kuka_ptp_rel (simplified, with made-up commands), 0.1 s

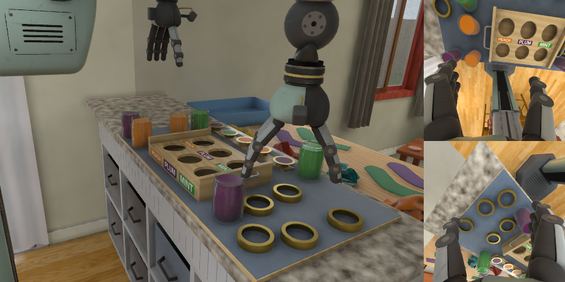R joints 124 79 -129 128 -82 2 0, 372 -393 175, 0 1 -100, -73 69 1, 126, tips 0 -75 145, 23 74 147, 0 74 147, -23 74 147. L joints 130 33 -110 131 -70 27 -84, 390 127 309, 0 0 -100, 0 -100 0, 126, tips 0 76 145, 23 -74 147, 0 -74 147, -23 -74 147. Torso joints 840. Camera -21 -736 399, 52 78 -34, 84 -54 4

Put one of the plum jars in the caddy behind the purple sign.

R: PTP_REL {A1 -0.09, A2 -0.12, A3 0.06, A4 0.32, A5 0.07, A6 -0.03, A7 0.42}
R: SET_thumb({thumb_x 0.0, thumb_y 2.0, thumb_z 0.0})
R: SET_index({index_x 0.0, index_y -2.0, index_z 0.0})
R: SET_middle({middle_x 0.0, middle_y -2.0, middle_z 0.0})
R: SET_ring({ring_x 0.0, ring_y -2.0, ring_z 0.0})
L: PTP_REL {A1 -0.15, A2 0.16, A3 -0.16, A4 0.08, A5 -0.05, A6 -0.20, A7 0.34}
L: SET_thumb({thumb_x 0.0, thumb_y -3.0, thumb_z 0.0})
L: SET_index({index_x 0.0, index_y 3.0, index_z 0.0})
L: SET_middle({middle_x 0.0, middle_y 3.0, middle_z 0.0})
L: SET_ring({ring_x 0.0, ring_y 3.0, ring_z 0.0})
